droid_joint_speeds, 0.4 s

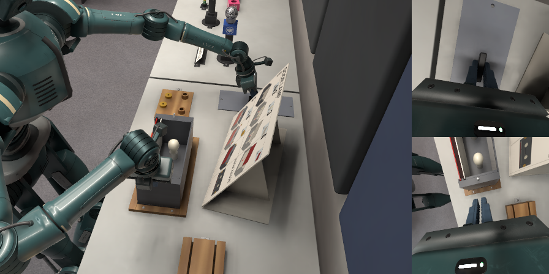R joints 67 59 -59 113 -82 86 -38, 415 -191 176, 0 40 -92, 100 -1 0, 6. L joints 76 34 -92 36 -90 51 3, 686 395 21, 41 0 -91, 0 -100 0, 14. Torso joints 427. Base. Camera 573 -832 927, -4 74 -67, 99 10 5

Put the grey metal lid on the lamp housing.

[0.00, 0.01, 0.00, 0.01, 0.00, 0.00, 0.00, 0.93, 0.21, 0.34, -0.06, 0.56, -0.11, 0.16, 0.26, 1.00, 0.000, 0.000, 0.000, 0.000]
